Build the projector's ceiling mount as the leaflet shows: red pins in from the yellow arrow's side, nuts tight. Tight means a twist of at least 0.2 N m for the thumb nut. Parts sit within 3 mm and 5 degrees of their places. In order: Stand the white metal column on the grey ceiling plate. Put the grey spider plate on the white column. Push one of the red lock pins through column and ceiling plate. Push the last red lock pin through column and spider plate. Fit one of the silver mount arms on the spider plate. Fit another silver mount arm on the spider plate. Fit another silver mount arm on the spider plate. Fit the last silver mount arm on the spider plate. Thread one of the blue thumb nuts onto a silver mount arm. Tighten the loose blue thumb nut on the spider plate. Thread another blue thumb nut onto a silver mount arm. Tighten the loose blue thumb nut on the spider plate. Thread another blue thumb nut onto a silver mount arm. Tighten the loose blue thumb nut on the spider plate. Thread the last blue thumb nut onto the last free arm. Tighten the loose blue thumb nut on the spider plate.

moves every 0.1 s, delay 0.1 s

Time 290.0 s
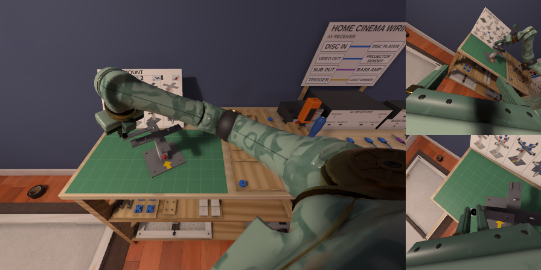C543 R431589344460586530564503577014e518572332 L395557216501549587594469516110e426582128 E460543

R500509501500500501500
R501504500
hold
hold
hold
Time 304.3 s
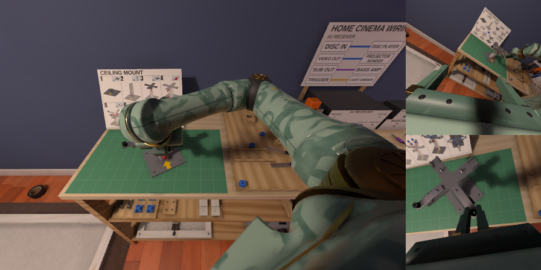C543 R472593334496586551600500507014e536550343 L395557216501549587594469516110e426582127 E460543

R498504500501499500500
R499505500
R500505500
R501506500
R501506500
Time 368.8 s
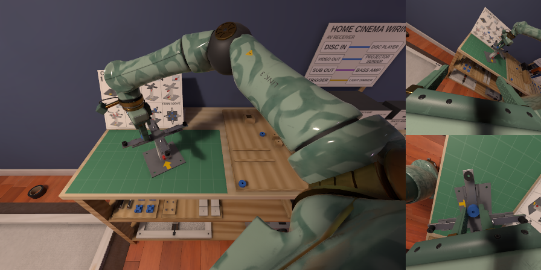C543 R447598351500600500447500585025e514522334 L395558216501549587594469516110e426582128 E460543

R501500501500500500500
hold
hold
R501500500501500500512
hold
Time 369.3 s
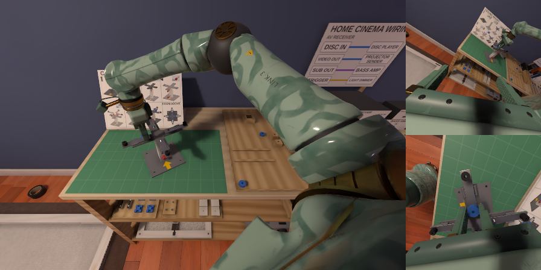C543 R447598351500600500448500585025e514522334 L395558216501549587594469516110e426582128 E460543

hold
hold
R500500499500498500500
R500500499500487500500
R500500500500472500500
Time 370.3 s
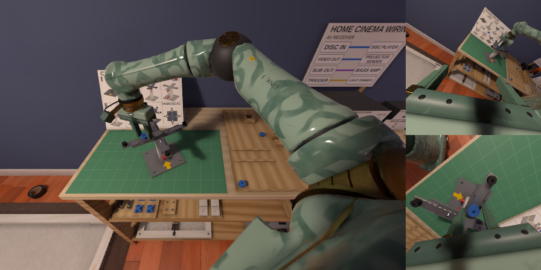C543 R447599351500600501401500512037e516529336 L395558216501549587594469516110e426582128 E460543

R501500500500442500500
R500500500500442499500
R500500499500442499500e500510502
R500500499500442499500
R500499500500442499500
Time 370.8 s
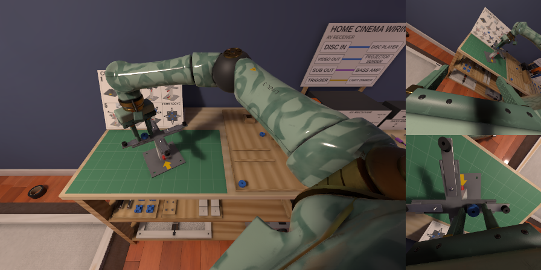C543 R447598351500600500442500419037e518535338 L395558216501549587594469516110e426582128 E460543

R500499500500442500500
R501500499500442500500
R500500500500442500500
R500500500501442500500
R500500499501442499500
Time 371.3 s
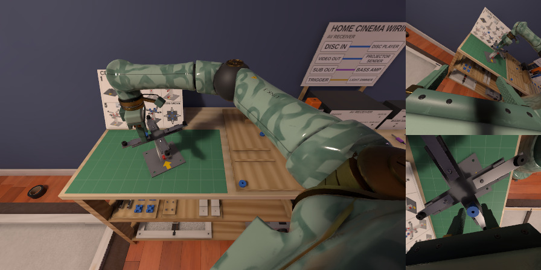C543 R447598351500600500553500415037e519542339 L395557216501549587594469516110e426582127 E460543

R500500499501442499500
R500500499500442500500
R500500500500442500500
R501499500500442499500e499508499
R500499499500442499500
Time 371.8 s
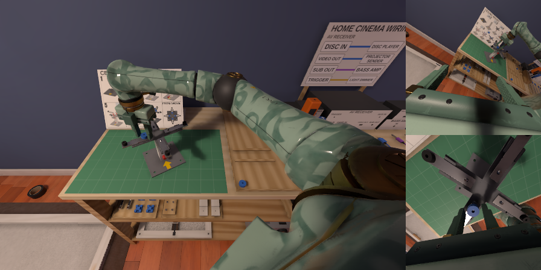C543 R447598351500600500600500506037e518549338 L395557216501549587594469516110e426582127 E460543

R500499500500442500500
R500500500500443500500
R500500500501450500500
R500500499501461500463
R500500500500477500500
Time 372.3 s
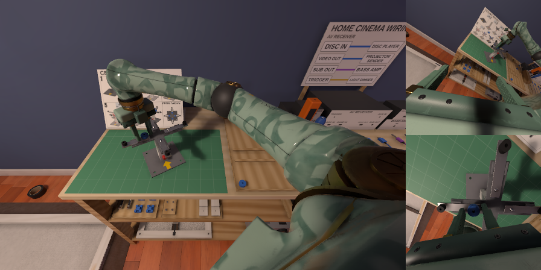C543 R447598351500600501555499584025e517554337 L395557216501549587594469516110e426582127 E460543

R500500500500491500500
hold
R500500500500502500500
R501500500500514500500
R501500500500528500500
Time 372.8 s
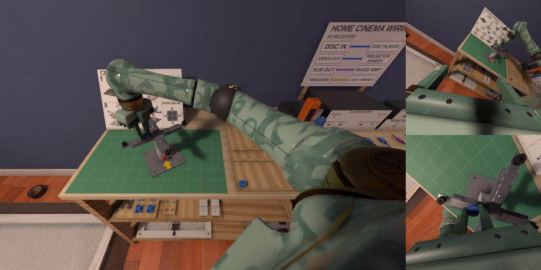C543 R447598351500600501554499584025e517554337 L395557216501549587594469516110e426582128 E460543

R501500500500543500500
R500500500500553500500
R500500500500557501500
R501500500500558501500
R501500500500558501500
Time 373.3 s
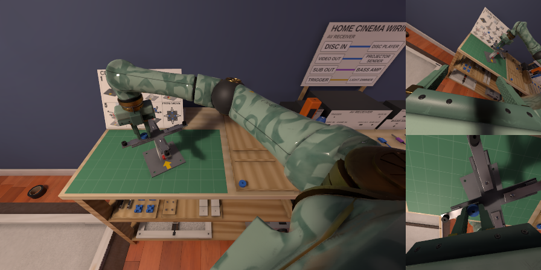C543 R447598351500600501599500517025e518548338 L395557216501549587594469516110e426582128 E460543

R501500500499558501500
R501501500499558501500
R500501500500558500500
R501501500500558500500
R501501500500558500500e500486500
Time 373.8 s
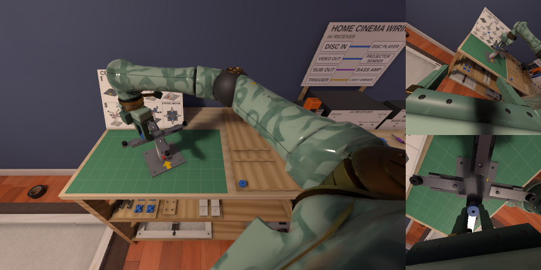C543 R447598351500600500554500416025e518542339 L395557216501549587594469516110e426582128 E460543

R501500500500558501500
R501500500500558500500
R501500500500558500500
R501501500500558500500
R501501500500558500500
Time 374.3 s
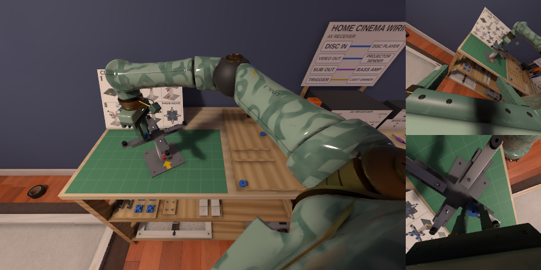C543 R447598351500600501462501408025e518535338 L395557216501549587594469516110e426582128 E460543

R501501500500558501500e498484497
R501501500500558501500
R501501500500558500500
R501501500500558500500
R501501501500558501500
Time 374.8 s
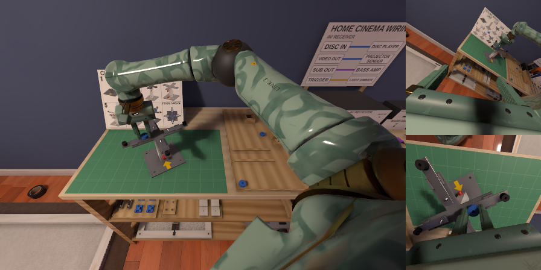C543 R447598351500600501401500489025e516528336 L395557216501549587594469516110e426582128 E460543

R501501501500558501500
R501501500500557500500
R501501500500550500500
R501501500500540500500e495488494
R501501500500524500500
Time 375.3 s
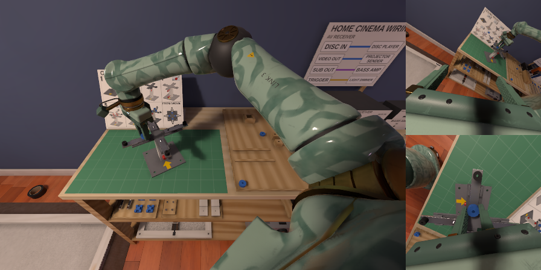C543 R447598351500600500441500581025e514522334 L395558216501549587594469516110e426582128 E461543

hold
hold
hold
R500500500500500500500
hold
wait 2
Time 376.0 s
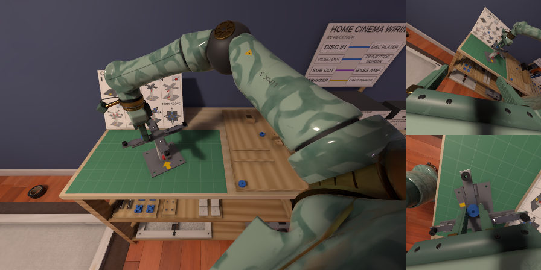C543 R447599351500600500448500586025e514522333 L395558216501549587594469516110e426582128 E460543

R500500500500500500500
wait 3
R501500500500500500512
hold
hold
R500499500
R500499500500497500500
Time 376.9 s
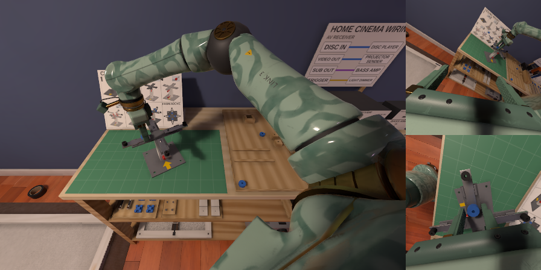C543 R447599351500600500448500585037e514522333 L395558216501549587594469516110e426582128 E460543

R500500499501484500500
R501501500501470500500
R501500500500456500500
R501499500500447499500
R500500500500443499500
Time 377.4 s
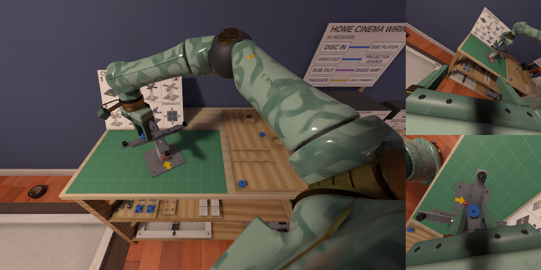C543 R447599351500600500405500531037e516526335 L395558216501549587594469516110e426582128 E460543

R500500500500442500500e503511504
R500500499500442500500
R500499499500442500500
R500500500500442499500
R500500500500442499500
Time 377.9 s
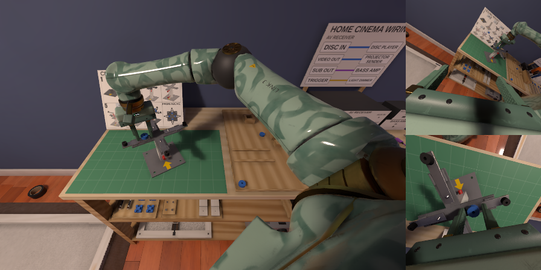C543 R447599352500600500420500440037e517533338 L395558216501549587594469516110e426582128 E460543

R500500499500442500500
R501500499500442500500
R501500500501442500500
R500500500501442499500
R500500500500442499500e499509500
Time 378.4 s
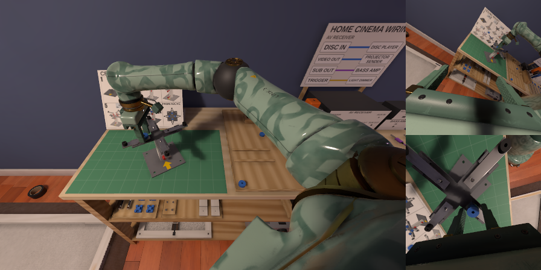C543 R447599352500600501515501401037e518541339 L395558216501549587594469516110e426582128 E460543

R500500499500442499500
R500499500500442500500
R500499500500442500500
R500500500500442500500
R500500499501442500500
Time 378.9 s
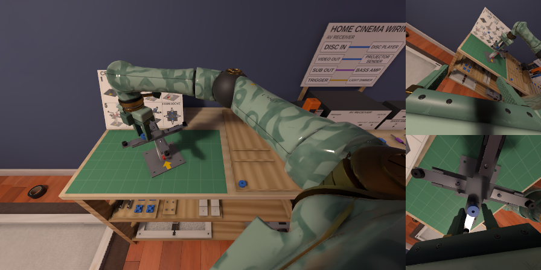C543 R447599351500600500597500476037e518546338 L395558216501549587594469516110e426582128 E460543

R500500499501442500500
R501500500500442499500
R500500500500442499500
R500500500500444500500
R500499499500451500500
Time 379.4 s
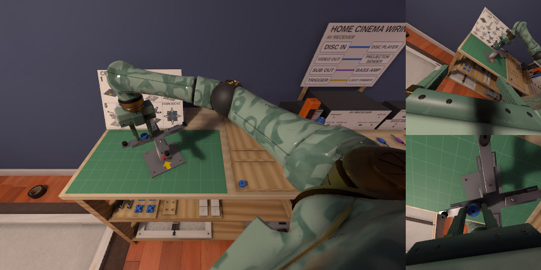C543 R447599352500600500570500571037e517553338 L395558216501549587594469516110e426582128 E460543

R500499499501461500463
R500500500500478500500
R500500500500493500500
hold
R501500500500503500500
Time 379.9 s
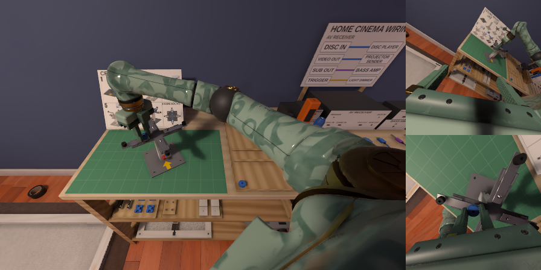C543 R447599351500600500548499588026e517555337 L395558216501549587594469516110e426582128 E460543

R501500500500515500500
R500500500500530500500
R500500500500544500500
R501500500500553501500
R501500500500557501500
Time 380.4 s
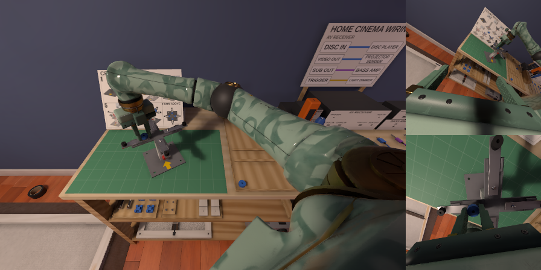C543 R447599351500600501594500535026e518552338 L395558216501549587594469516110e426582128 E460543

R501500500500558500500
R500500500500558500500e501485501
R501500500500558501500
R501500500500558501500
R501501500500558501500
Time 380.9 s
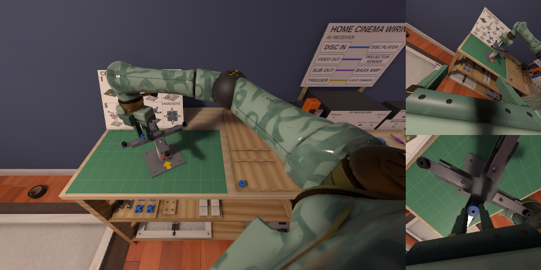C543 R447599351500600501576501435026e518545339 L395558216501549587594469516110e426582128 E460543

R500501500500558500500
R501501501499558500500
R501501501500558501500
R501501500500558501500
R501501500500558500500
